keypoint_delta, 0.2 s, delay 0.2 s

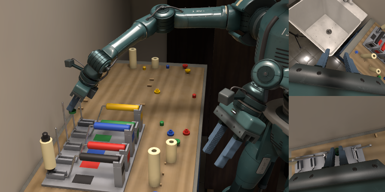R -266 664 1164, -54 84 10, 17 0 98, 13. L 145 524 690, -51 84 -19, -34 1 94, 44. Base. Camera 807, -1 48 88, 100 2 0

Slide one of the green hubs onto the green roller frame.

R500521500502501513498501487 L500500500 B500500500
